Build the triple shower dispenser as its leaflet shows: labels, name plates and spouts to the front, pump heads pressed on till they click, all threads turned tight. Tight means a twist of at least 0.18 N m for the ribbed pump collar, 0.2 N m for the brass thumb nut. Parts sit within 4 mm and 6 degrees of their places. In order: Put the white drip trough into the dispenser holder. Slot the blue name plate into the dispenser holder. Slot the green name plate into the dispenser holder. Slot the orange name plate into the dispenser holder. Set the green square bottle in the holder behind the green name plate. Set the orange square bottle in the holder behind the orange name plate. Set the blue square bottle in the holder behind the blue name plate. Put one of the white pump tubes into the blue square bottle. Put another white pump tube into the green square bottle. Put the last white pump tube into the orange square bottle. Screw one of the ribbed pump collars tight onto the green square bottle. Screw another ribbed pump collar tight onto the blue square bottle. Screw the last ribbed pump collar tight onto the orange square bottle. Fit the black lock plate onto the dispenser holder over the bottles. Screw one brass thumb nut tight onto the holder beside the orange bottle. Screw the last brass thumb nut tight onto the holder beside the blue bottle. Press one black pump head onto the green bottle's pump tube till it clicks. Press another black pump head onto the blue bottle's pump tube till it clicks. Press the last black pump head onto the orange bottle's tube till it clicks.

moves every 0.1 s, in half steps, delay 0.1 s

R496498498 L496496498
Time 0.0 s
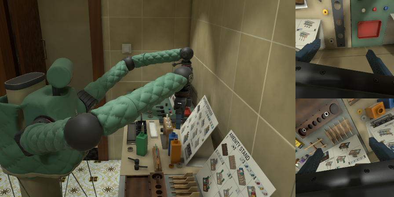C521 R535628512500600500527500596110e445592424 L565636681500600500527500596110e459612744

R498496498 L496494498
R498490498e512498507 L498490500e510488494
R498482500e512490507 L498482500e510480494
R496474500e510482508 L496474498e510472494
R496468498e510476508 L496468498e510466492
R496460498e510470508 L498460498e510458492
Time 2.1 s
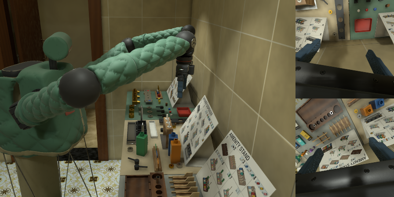C521 R535591512500600500527500596110e445556425 L565599681500600500527500596110e459576743

R498456498e512464509 L496454498e512452491
R498456498e512464509 L496456498e512454491
R496456498e514466509 L496456498e512454491
R496456498e514464507 L498456498e512452491
R496454498e512462507 L498452498e512450491
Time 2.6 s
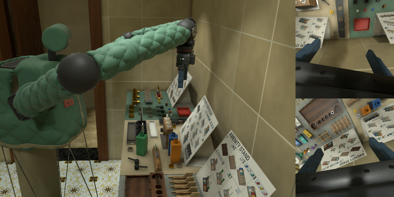C521 R535581512500600500527500596110e445545425 L565589681500600500527500596110e459565743

R496454498e512462509 L496452498e512450491
R496456498e512464509 L496454498e512452491
R496458498e514466509 L496456498e512454491
R498456498e514464509 L496454498e512452491
R498452498e514462509 L496450498e512448491
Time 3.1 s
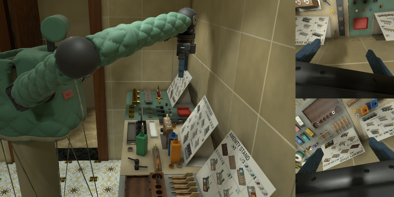C521 R534569512500600500527500596110e445534424 L565577681500600500527500596110e459554743

R496452498e514462509 L496452498e512450491
R496452498e512462509 L496452498e512450491
R496456498e512462509 L496454498e512452491
R496456498e514462509 L496454498e512450491
R496454498e514462509 L496452498e512448491
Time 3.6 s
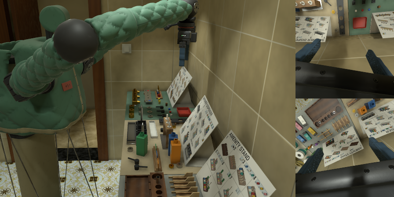C521 R535558512500600500527500596110e445523424 L565565681500600500527500596110e459543743

R498452498e514460509 L496450498e512448489
R496450498e514460509 L496450498e514448489
R496452498e514462509 L496454498e512448489
R496454498e514462509 L496454498e512448489
R496456498e514462509 L496454498e514450489
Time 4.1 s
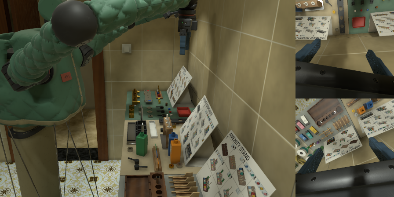C521 R535546512500600500527500596110e445511424 L565554681500600500527500596110e459531744

R496462498e514466507 L496460498e514454491
R496468498e514468507 L496466498e512456491
R496476498e514478509 L496476498e512466491
R496484498e514490509 L496482498e514476489
R498490498
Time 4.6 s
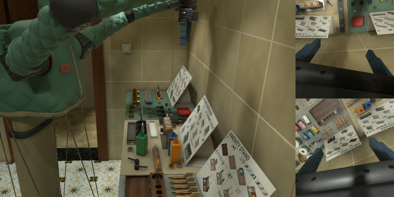C521 R535538512500600500527500596110e444502424 L565545681500600500527500596110e458522744

hold
hold
hold
hold
B499502503
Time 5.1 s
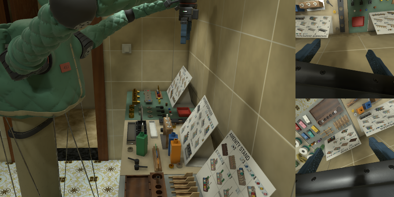C521 R535537512500600500527500596110e445501424 L565545681500600500527500596110e458521744

B496508514
B492518530
B487528545
B483535557
B481538564
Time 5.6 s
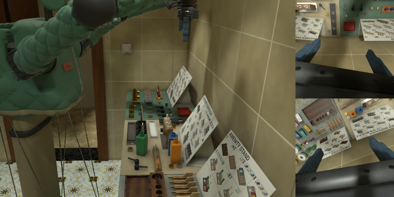C521 R538537531500600501519499598110e455500439 L555544702500600501519499598110e443522759

B481538564
B483535558
B487528547
B492517529
hold
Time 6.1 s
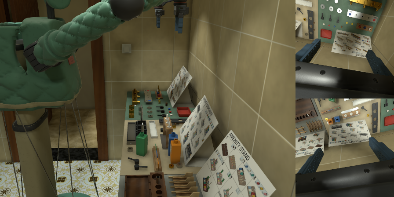C521 R537536595500600499497501600110e476501479 L517545765500600499498501600110e400521791

hold
hold
hold
hold
hold
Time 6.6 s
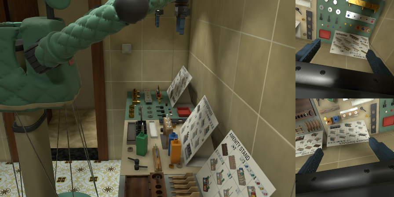C521 R539537594499600500497500600110e479501484 L517544764500600500496500600110e396520793

hold
hold
hold
hold
R492532506500510500496
